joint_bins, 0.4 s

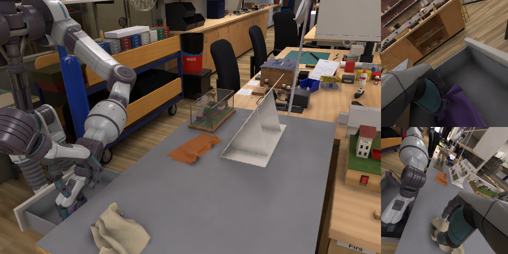R joints 88 62 -95 82 121 -55 -63, 691 -388 1012, 0 0 -100, 36 93 0, 42, tips 22 27 153, 30 89 155, 6 90 154. L joints 64 2 -93 71 73 -48 -26, 526 -297 764, 0 11 -99, 5 99 11, 10, tips 21 -43 153, 30 -74 154, 6 -73 154. Torso joints 568. Base. Camera 1278 -839 1506, -41 80 -44, 90 44 -3

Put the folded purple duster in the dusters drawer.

128 128 128 128 128 128 128 89 128 128 128 128 128 128 128 128 128 131 131 129 136 127 125 132 36 128 131 128 128 125 128 128 125 128 128 128 128 128
